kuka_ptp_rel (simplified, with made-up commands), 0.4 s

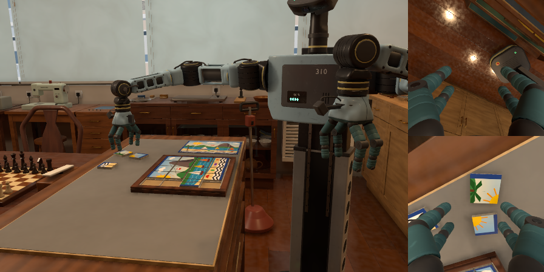R joints 80 99 -90 74 -85 81 -23, 320 -663 62, 0 1 -100, -100 3 0, 76, tips 19 -46 131, 19 46 131, -19 46 131, -19 -46 131. L joints 89 43 -75 92 -90 104 -77, 507 198 181, 0 0 -100, -59 -81 0, 75, tips 19 46 130, 19 -46 131, -19 -46 131, -19 46 131. Torso joints 707. Base. Camera 1269 332 397, -82 -53 -22, -54 84 -2

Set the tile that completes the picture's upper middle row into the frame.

R: PTP_REL {A1 -1.12, A2 -1.10, A3 -0.16, A4 -5.80, A5 1.26, A6 -0.61, A7 -3.04}
R: GRIP(76.0)
L: PTP_REL {A1 -0.01, A2 0.07, A3 0.02, A4 0.06, A5 0.01, A6 -0.01, A7 -0.01}
L: GRIP(75.4)
